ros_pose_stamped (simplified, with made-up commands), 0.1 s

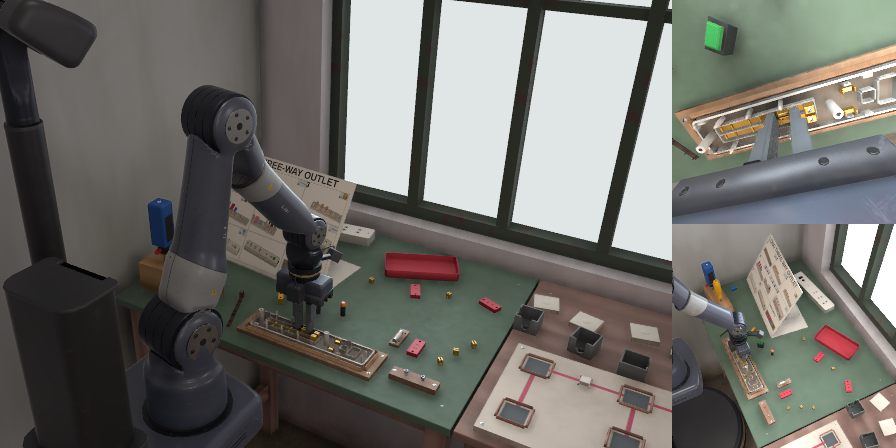R 360 -66 43, 0 0 -100, -1 -100 0, 16. Base. Camera -666 -685 882, 79 42 -45, 48 -87 3
pose: {position: {x: 0.3601, y: -0.0664, z: 0.0431}, orientation: {x: 1.000, y: -0.005, z: 0.001, w: 0.001}}
gripper: {position: 0.0165}
base: {forward: 0.0000, left: 0.0000, turn_left: 0.000}

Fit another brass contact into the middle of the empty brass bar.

pose: {position: {x: 0.3629, y: -0.0735, z: 0.0633}, orientation: {x: 1.000, y: -0.003, z: 0.001, w: 0.001}}
